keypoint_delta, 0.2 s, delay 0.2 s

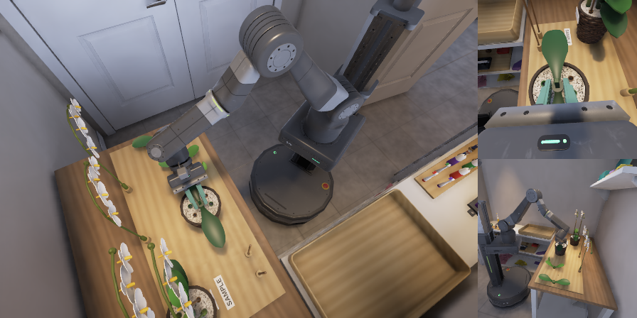R -108 731 214, 35 71 -61, -87 0 -49, 23. Base. Camera 874, 2 89 45, 100 -2 0

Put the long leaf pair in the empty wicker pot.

R501499499514502511483502493 B500500500
